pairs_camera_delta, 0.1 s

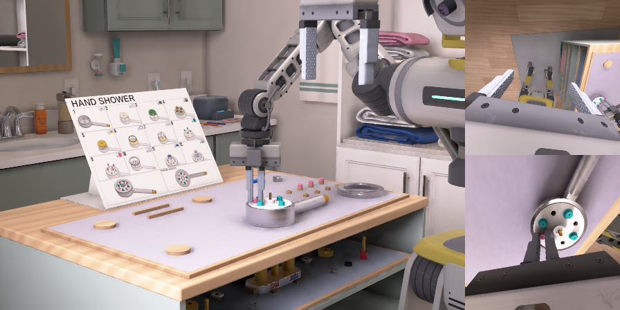R 51 93 1603, 0 98 17, 99 2 -10, 11. L 144 -113 994, 0 98 18, -54 -15 83, 110. Base. Camera 442, 0 -98 -18

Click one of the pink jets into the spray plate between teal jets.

R: position x=+0 y=+2 z=+0 grip=+15 | L: position x=+0 y=+0 z=+0
